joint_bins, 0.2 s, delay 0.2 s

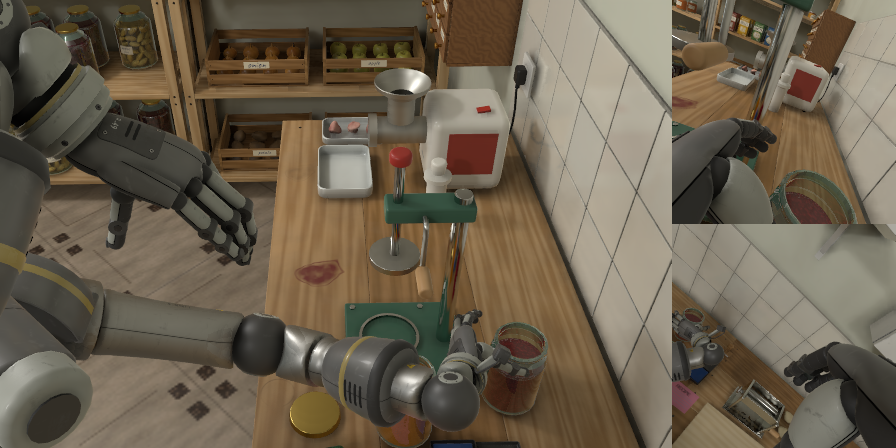R joints 167 17 -75 76 -74 115 -114, 431 -11 617, 0 0 -100, 100 0 0, 81, tips 13 -10 103, 18 89 104, 3 90 105, -11 90 102, -24 88 86. L joints 78 14 -47 67 -23 -104 151, 804 258 163, 81 36 -47, 41 -91 0, 81, tips 13 21 97, 17 -100 98, 3 -101 99, -11 -101 95, -24 -98 78. Torso joints 201. Camera 550 -396 947, 0 77 -64, 100 -1 -1

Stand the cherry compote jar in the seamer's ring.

128 128 128 128 128 128 128 255 128 128 128 128 128 128 128 128 128 128 128 128 128 128 128 142 111 130 75 127 148 143 255 128 126 129 128 130 130 128 131 129 128 130 130 128 130 130 128
